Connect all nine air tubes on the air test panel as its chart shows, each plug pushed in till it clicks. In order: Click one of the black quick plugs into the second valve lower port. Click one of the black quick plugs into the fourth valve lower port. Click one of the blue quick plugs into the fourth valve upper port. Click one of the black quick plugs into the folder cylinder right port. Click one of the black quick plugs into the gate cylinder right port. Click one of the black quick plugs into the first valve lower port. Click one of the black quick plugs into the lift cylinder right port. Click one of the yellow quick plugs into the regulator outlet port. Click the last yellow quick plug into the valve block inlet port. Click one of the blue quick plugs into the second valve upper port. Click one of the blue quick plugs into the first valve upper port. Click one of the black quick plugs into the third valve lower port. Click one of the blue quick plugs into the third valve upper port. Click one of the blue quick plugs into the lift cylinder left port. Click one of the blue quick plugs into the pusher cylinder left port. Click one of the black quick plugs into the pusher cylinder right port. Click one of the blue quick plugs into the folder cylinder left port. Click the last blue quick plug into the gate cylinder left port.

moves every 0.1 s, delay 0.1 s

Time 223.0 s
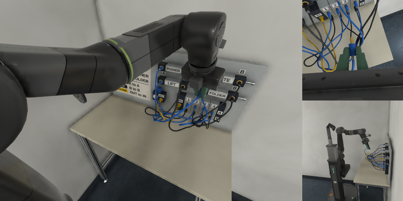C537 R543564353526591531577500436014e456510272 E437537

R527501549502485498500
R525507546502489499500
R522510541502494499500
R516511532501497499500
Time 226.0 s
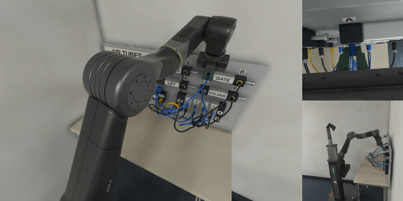C537 R563569391520590539589500455014e483527307 E437537

hold
hold
R497499498500500500519
hold
hold
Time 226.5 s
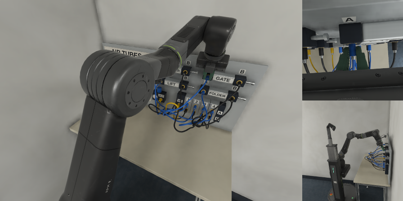C537 R563569391520590539589500455014e482527306 E437537

hold
hold
R498499499
R497494496
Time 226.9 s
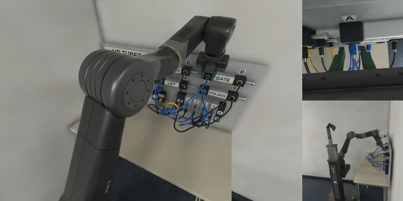C537 R562569391520590539589500455033e482526306 E437537

R494484489499500501500
R488472479
R481465470498500501500
R474468462497500501500
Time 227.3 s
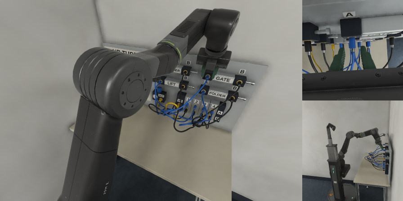C537 R560563386519590539589500455033e480524302 E437537

R469477457495500502500
R466486454494500503500
R464491453494500503500
R465493454494500503500
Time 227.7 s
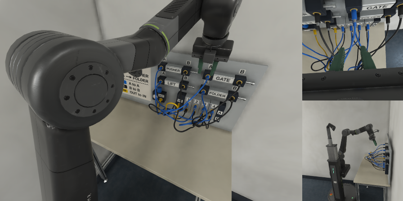C537 R548552369516593533589500455033e470516289 E437537

R466494456494500503500
R471495463494501502500
R477496472495501502500
R485498482497500502500
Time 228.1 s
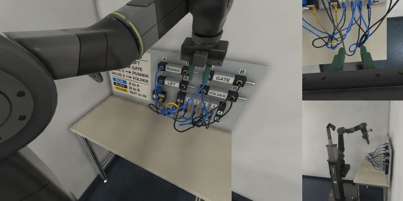C537 R535550351513596526589500455033e458510275 E437537

hold
R498499498
R499499500
hold
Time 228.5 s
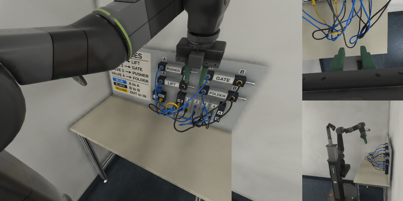C537 R531549346512597523589500455033e456510272 E437537

hold
hold
hold
hold
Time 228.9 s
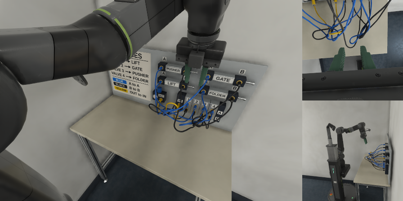C537 R531549346512597523589500455033e456510272 E437537

hold
hold
hold
hold
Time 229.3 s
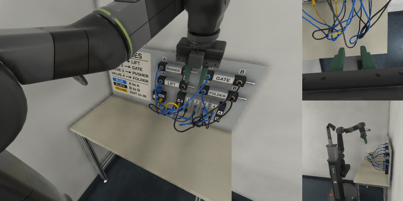C537 R531549346512597523589500455033e456510272 E437537

done
